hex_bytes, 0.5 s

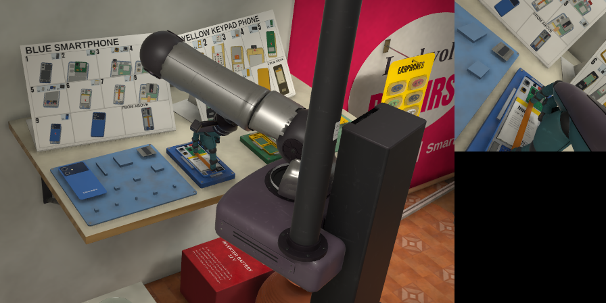R 7 1011 1584, 0 100 1, -53 -1 85, 55, tips 15 -1 124, 15 94 126, 7 43 74, -10 40 66, -21 39 60. Base. Camera 1042, 4 53 85, 100 -7 0

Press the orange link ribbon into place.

8037FF8418008008007067EF809804800800800800800800800800800800800800800800800
